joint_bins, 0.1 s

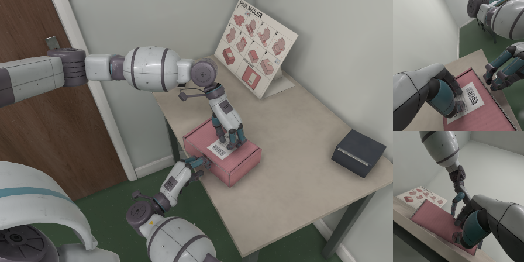R joints 53 31 -99 111 -65 -96 102, 545 -2 49, 86 -6 -50, 50 -3 86, 18, tips 22 38 153, 30 76 155, 6 77 155. L joints 78 33 -75 91 91 -60 -46, 667 -14 94, 0 0 -100, 6 100 0, 18, tips 23 -40 152, 30 -77 154, 6 -80 154. Torso joints 516. Base. Camera 150 -449 864, 46 52 -72, 69 -72 -7

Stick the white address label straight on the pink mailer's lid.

128 128 128 128 128 128 128 32 128 124 130 128 132 129 128 130 129 128 128 128 128 128 128 128 54 128 129 128 128 128 128 128 128 128 128 128 128 128
